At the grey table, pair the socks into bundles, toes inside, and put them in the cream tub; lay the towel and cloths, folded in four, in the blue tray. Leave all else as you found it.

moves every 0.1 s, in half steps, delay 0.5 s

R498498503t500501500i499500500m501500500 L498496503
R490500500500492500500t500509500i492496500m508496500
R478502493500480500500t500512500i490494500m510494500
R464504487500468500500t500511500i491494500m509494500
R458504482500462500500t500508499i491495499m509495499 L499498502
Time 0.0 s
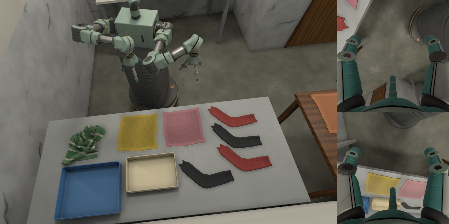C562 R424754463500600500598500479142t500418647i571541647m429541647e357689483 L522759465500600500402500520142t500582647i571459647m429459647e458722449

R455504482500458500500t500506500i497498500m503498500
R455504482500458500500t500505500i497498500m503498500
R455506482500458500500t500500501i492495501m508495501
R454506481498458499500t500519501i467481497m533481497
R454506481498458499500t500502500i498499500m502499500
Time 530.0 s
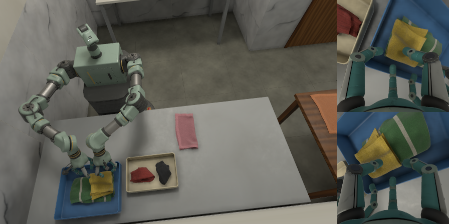C562 R364777304508592461443537573056t500464647i531518646m469518647e304714370 L393777306499592460457463417055t500536647i530482647m469482647e442713380

L503490510503500500500
hold
hold
R500498503
hold
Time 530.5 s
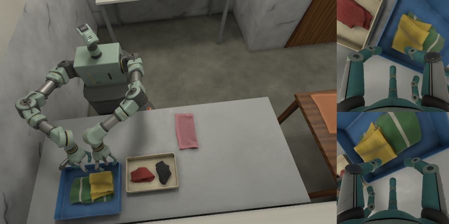C562 R363768311505595468443529577058t500463647i532519646m468519647e304708372 L395768314501595468458471414057t500537647i531482647m468482647e444706383

hold
B500503500
B500511500
B500522500
B500534500
B500544500
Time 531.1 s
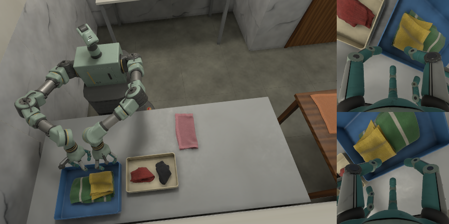C562 R363768311505595469442528577058t500463647i532519646m468519647e304707372 L395768314501595469458472414057t500537647i531482647m468482647e444706383

B500553500
B500560500
B499564500
L500498503 B499566500
B500566500
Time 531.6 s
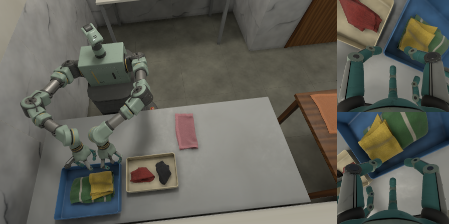C562 R376768313505595469442528577058t500463647i532519646m468519647e318707373 L408768315501595469458472414057t500537647i531482647m468482647e458706384

B500564500
B500559500
B500553500
B500545500
B500535500
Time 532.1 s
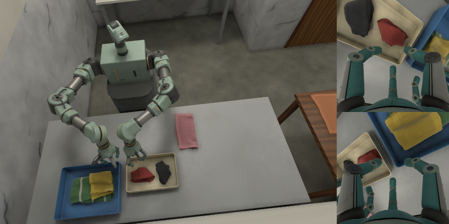C562 R414768316505595469442528577058t500463647i532519646m468519647e351707377 L446768319501595469458472414057t500537647i531482647m468482647e491706387

B500524500
B500513500
hold
hold
hold
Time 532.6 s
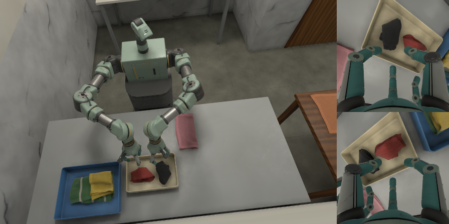C562 R438768319504595469442527577058t500463647i532519646m468519647e378707379 L470768321501595469458472414057t500537647i531482647m468482647e518706390

hold
hold
R529498531504500501500t500499500i501500500 L529498531504500501500t500501500i501499500m499499500
R552500557509500502500 L552500557509500502500
R575502580514500501500t500499500 L573502578514500501500
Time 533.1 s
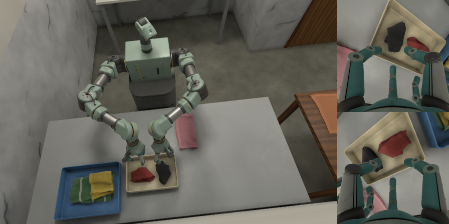C562 R440768319505595469443528577058t500463647i532519646m468519647e381707380 L472768321501595469458472414057t500537647i531482647m468482647e521706390

R584504587516500502500 L583506589516500502500
R587508587516500502500 L585508590517500501500
R585510585516500502500 L584512587516500502500
R583512586516500502500 L581512585517500501500
R581514585516500500500 L581514585517500501500
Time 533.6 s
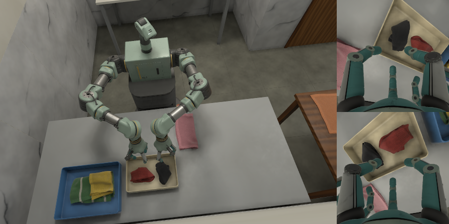C562 R446768325504596473442525578059t500463647i533518646m468519647e384706379 L478768328501596472458475413059t500538647i532481647m467481647e529704393

R581518585514500501500 L581516585517500501500
R584520584513500500500 L581518585514500501500
R587524584512500501500 L582522583513500503500
R587526584512500501500 L585526583512500501500
R584532581512500501500 L582532580512500501500
